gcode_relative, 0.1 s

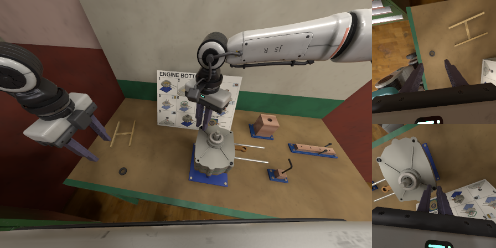R 441 -69 181, -1 0 -100, 65 76 -1, 16. L 345 270 196, 0 0 -100, 98 -17 0, 62. Base. Camera 146 -2 551, 63 -1 -77, -2 -100 0

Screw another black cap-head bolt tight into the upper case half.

T1 G91 G1 X0.0 Y0.5 Z0.2 A0.0 B0.0 C12.8 S16.2
